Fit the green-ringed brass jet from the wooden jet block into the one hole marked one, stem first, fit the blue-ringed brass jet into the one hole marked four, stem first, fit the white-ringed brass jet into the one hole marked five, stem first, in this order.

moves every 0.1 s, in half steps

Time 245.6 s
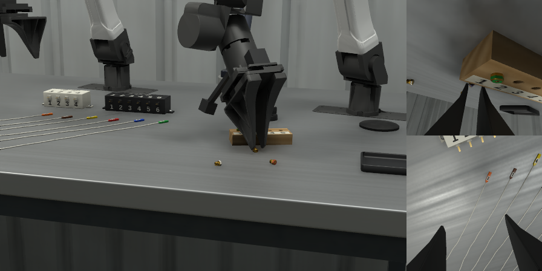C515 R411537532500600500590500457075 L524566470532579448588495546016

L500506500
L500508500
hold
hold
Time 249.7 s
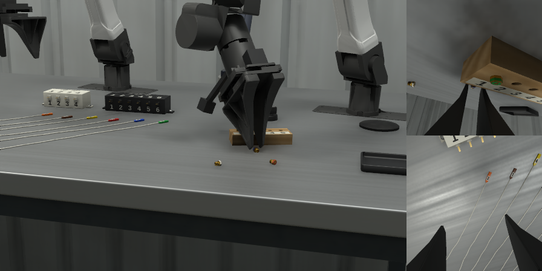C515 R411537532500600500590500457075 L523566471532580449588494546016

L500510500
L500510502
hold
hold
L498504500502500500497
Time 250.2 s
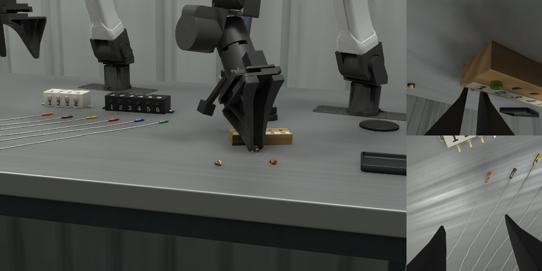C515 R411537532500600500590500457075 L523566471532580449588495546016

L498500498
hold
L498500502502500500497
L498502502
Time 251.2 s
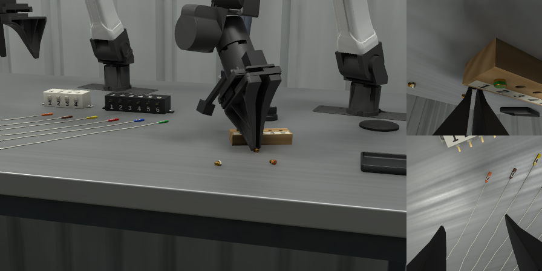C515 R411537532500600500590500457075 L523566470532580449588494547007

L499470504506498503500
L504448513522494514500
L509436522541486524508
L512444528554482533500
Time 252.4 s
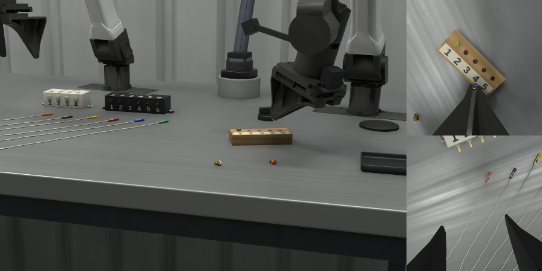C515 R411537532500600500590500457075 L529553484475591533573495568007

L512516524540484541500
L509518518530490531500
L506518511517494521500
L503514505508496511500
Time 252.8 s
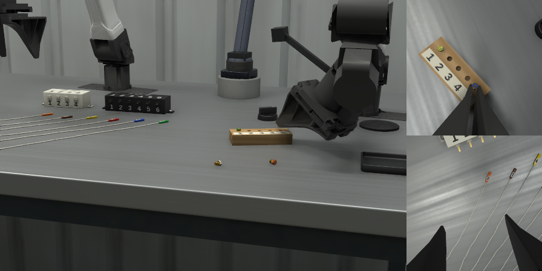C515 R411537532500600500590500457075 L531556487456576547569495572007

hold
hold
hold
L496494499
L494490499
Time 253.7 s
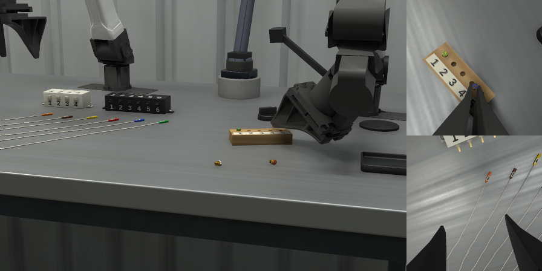C515 R411537532500600500590500457075 L528556487453573550569495573007

hold
L494500499
hold
hold
L497502504502498500500
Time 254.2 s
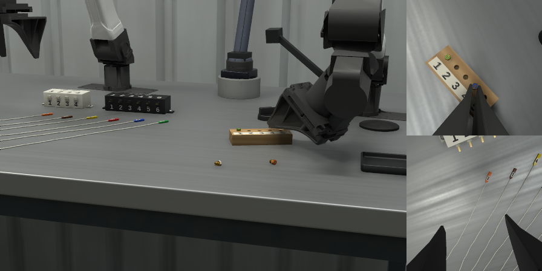C515 R411537532500600500590500457075 L527556487453573550569494572007

L497506506
L497506506
hold
L498500502
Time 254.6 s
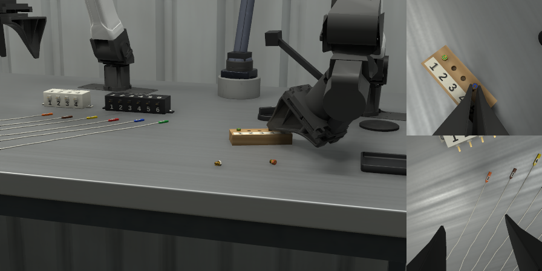C515 R411537532500600500590500457075 L527557488453572551568493573007

hold
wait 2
L497498493498498502500
L498496490
hold
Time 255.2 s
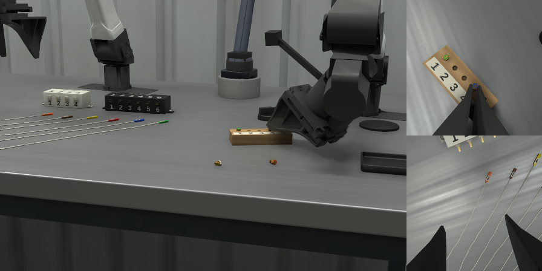C515 R411537532500600500590500457075 L527557487453573550568494573007

hold
L498498498500498502500
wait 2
L500500502502498500500
L501502504
L500502502502498500500
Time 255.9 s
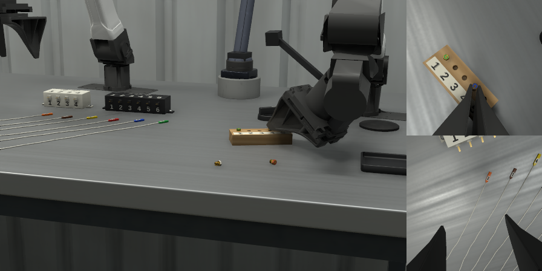C515 R411537532500600500590500457075 L527557487452572550568494573007

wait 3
L500498498
L501498496
hold
hold
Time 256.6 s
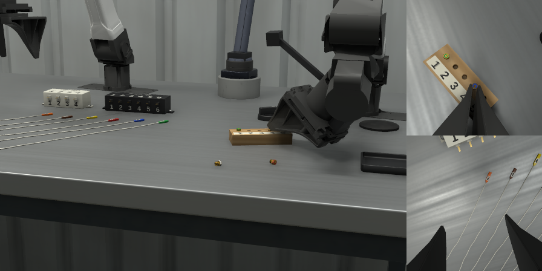C515 R411537532500600500590500457075 L527557487452572550567494574007

hold
L500500500
L500502500
hold
L498504502502500500500
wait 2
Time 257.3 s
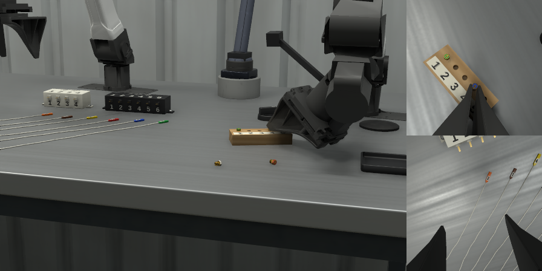C515 R411537532500600500590500457075 L527557487452571550567493574007

hold
L502502498
L502500498
hold
hold
hold
hold
L502502502
L504502503500500498500
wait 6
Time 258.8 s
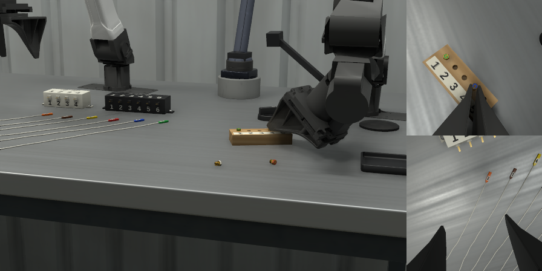C515 R411537532500600500590500457075 L527557487452571550567493574007

L502502500500500498510
L502502500500500498503
hold
hold
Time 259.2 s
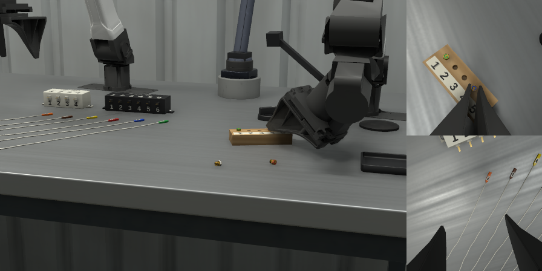C515 R411537532500600500590500457075 L527557487452571551567493574010

hold
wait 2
L502496500500500498506
L502492498498502498500
L499490494493510495500
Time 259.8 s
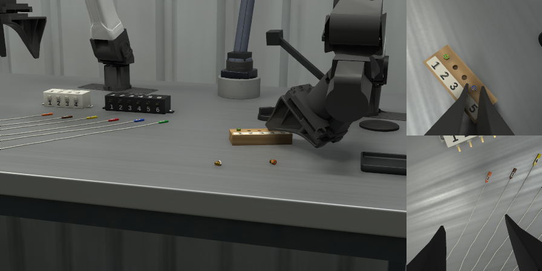C515 R411537532500600500590500457075 L527556487452572551567493573016

L496492487485520490500
L489492478476536482500
L484494471469550477500
L481496465461558478500
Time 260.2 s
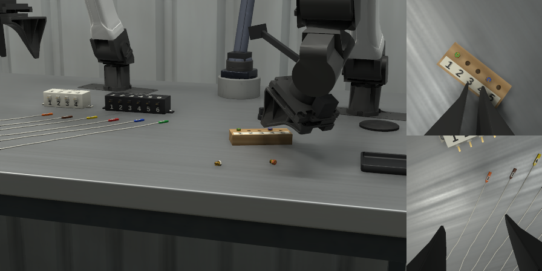C515 R411537532500600500590500457075 L525555482473585546583496556016

L481498465458560481500
L479498464456560485500
L479498464453560489500
L479498464455558493500
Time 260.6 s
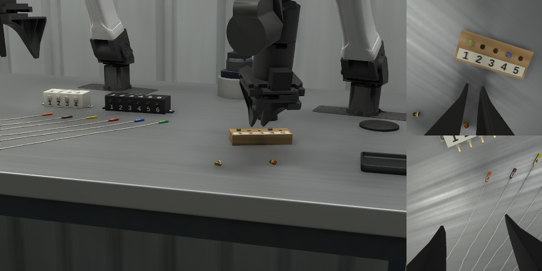C515 R411537532500600500590500457075 L521554475496597525598499521016

L477500464454558497500
L476500462451558503500
L476498462450558509500
L477498462453560513500
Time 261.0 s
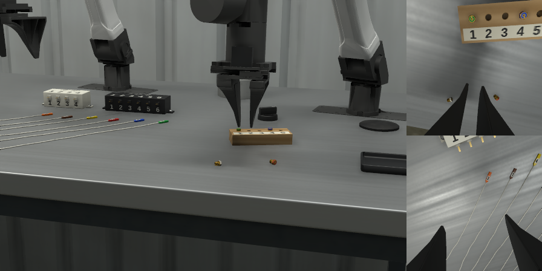C515 R411537532500600500590500457075 L516554468497600495598502483016

L477500464455560515500
L477502464457558520500
L479504464456558524500
L479506464459558530500
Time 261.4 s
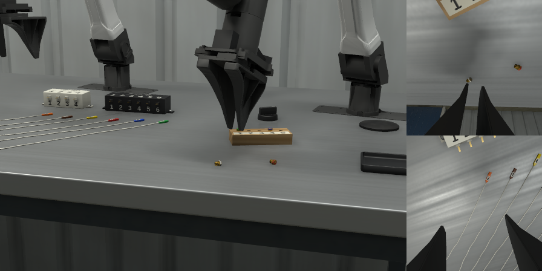C515 R411537532500600500590500457075 L512555461477593472584505446016

L477510466463558533500
L479516468469552534500
L484518471475544531500
L489522480484532524500
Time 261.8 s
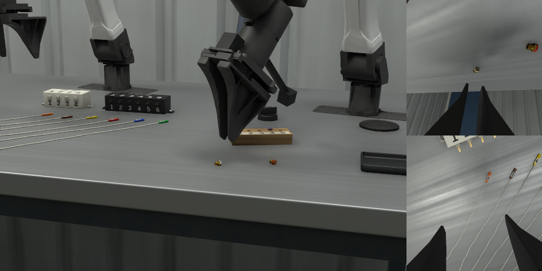C515 R411537532500600500590500457075 L509559456449579467562507422016

L492520487490522515500
L497514491
L499508496
L498504500500502502500
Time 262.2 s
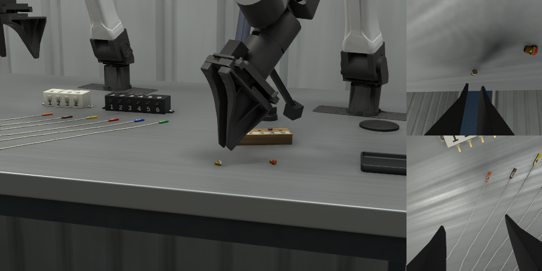C515 R411537532500600500590500457075 L508561454444576468556507418016

hold
hold
L494510497500510502500
L490516497500518502500
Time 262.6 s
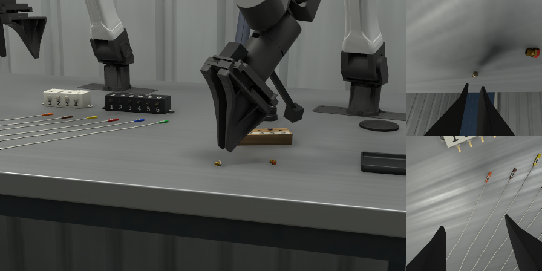C515 R411537532500600500590500457075 L508562454442576471553508416016

L489518494499522504500
L491516495497522504500
L492514497500518502500
L492510497500512502500
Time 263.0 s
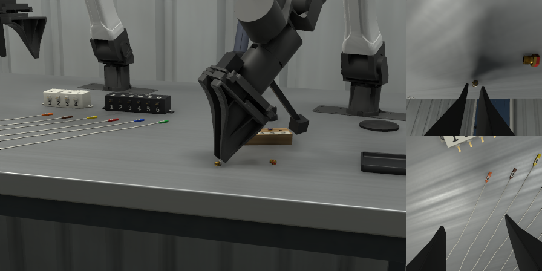C515 R411537532500600500590500457075 L507565454438575477543508410016

L496508497
L498508500
L498508498
L498508498
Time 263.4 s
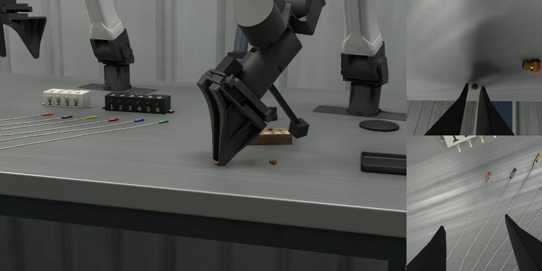C515 R411537532500600500590500457075 L506566453437575479542509409016

hold
hold
L500502500498502500497
L500500500498502500496
L502500498498502500497
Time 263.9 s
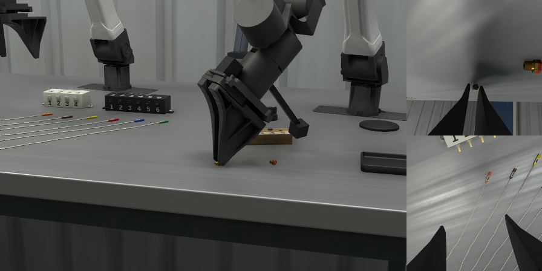C515 R411537532500600500590500457075 L506566454437575479541509409010

hold
L502502498498500500497
hold
hold
L502502500
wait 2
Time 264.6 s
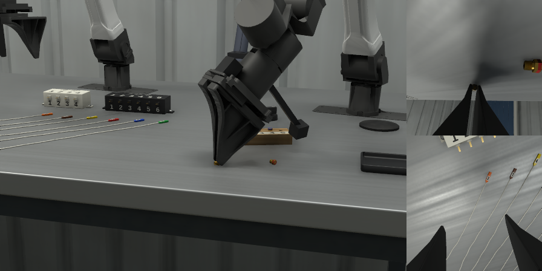C515 R411537532500600500590500457075 L506566454437574479541509409007

L504486501
L506468503501496496500
L512448512506478485500
L521436523512458472500
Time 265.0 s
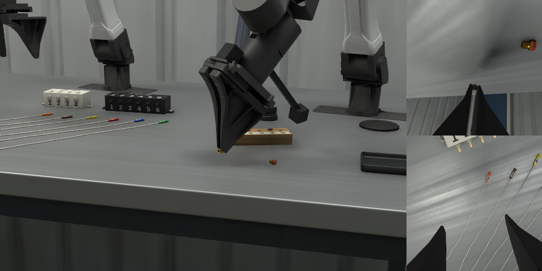C515 R411537532500600500590500457075 L507560455443579476549508413007

L527444536520444463500
L528460541524440461500
L530474543530438464500
L528480541533438469500
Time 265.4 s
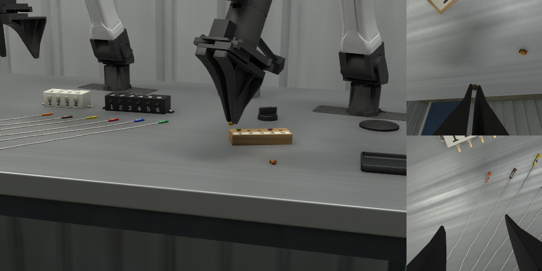C515 R411537532500600500590500457075 L512552462474593474579505439007

L528488541537438471500
L528490539538438474500
L529492537540438478500
L527494536541438482500
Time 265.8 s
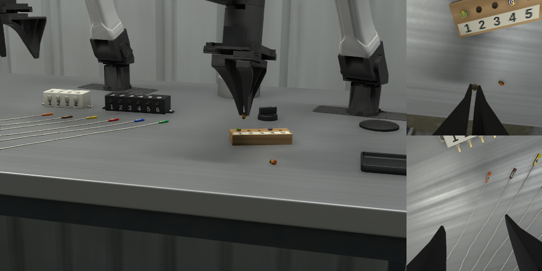C515 R411537532500600500590500457075 L517550469496600493597502476007

L527496536542436488500
L527498536544436493500
L527500536545436499500
L525502534544438503500
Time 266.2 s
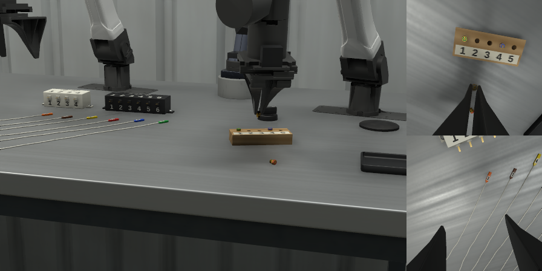C515 R411537532500600500590500457075 L522550475499599517599499513007

L525504534543438507500
L525504532543436511500
L527504535542436515500
L525506532540436518500
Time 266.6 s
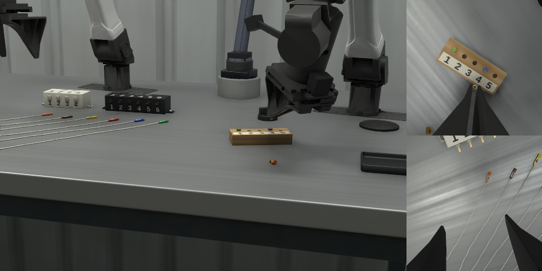C515 R411537532500600500590500457075 L527551482481590540586496551007

L526510530533442521500
L522512528527448520500
L515512519520462517500
L510512512512476512500
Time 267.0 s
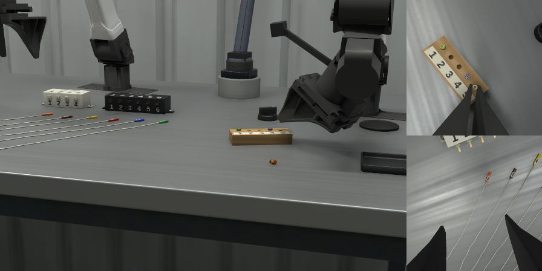C515 R411537532500600500590500457075 L531554487455577545564493576007

L505508505505488507500
L502502502502494502500
hold
hold
L496504499
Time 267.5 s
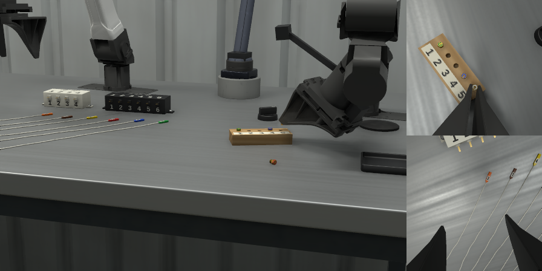C515 R411537532500600500590500457075 L532555488452576545562493578007

L494508499
L494510499
L496510499
L496508499
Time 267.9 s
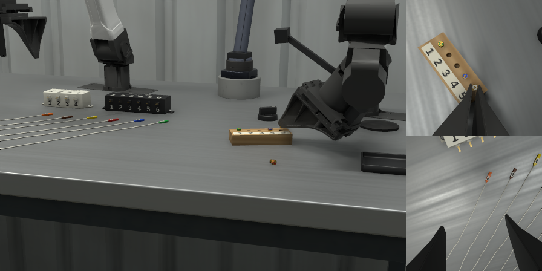C515 R411537532500600500590500457075 L532556488452576544562493578007

hold
hold
hold
L498502502
L498502502502500500500
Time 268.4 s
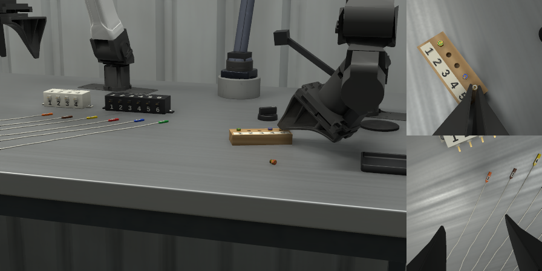C515 R411537532500600500590500457075 L531557488452576544562493578007

hold
L498502500
L498502500502498500500
hold
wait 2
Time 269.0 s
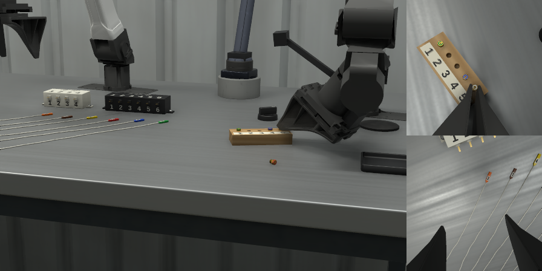C515 R411537532500600500590500457075 L531557488452575545562492578007

L498502502502500500503
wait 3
L500502500
hold
hold
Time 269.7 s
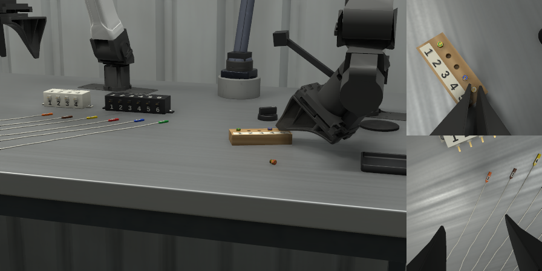C515 R411537532500600500590500457075 L531557488452575546562492578010

L500496500500500500506
L500488500
L500474500
L502456500496500497500
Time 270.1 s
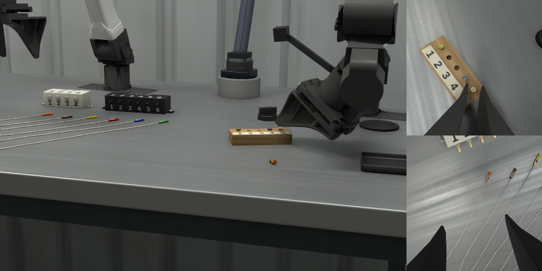C515 R411537532500600500590500457075 L531555488452575545562492578016

L509424507486502486500
L518398515472502471540
L525406522458502455540
L528434529450502446536
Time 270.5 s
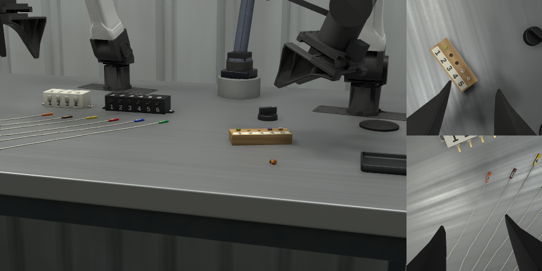C515 R411537532500600500590500457075 L533540490465588532562496578056

L526464526450502446500
L523482524457500453500
L519494521469500465500
L514498516480498475500
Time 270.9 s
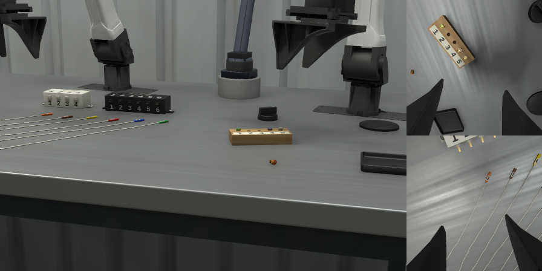C515 R411537532500600500590500457075 L538535494496600503562501578075

L509500509490498486500
L505500507
L503500505500500498500
hold
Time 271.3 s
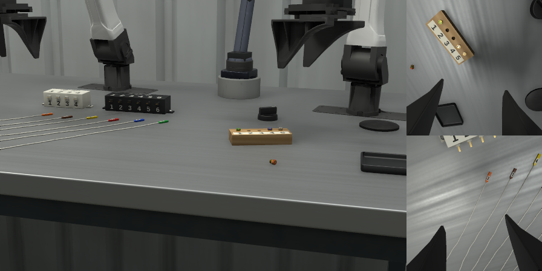C515 R411537532500600500590500457075 L538535495499600500562501578075

hold
hold
hold
hold
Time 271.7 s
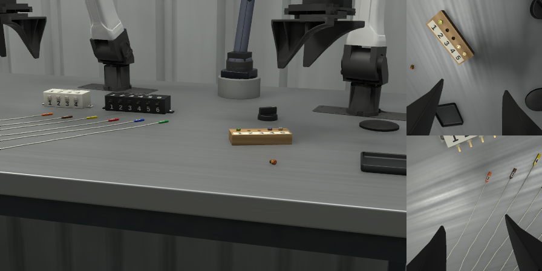C515 R411537532500600500590500457075 L538535495499600500562501578075

hold
hold
hold
hold
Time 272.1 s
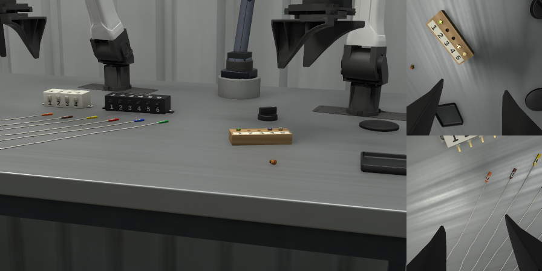C515 R411537532500600500590500457075 L538535495499600500562501578075

done
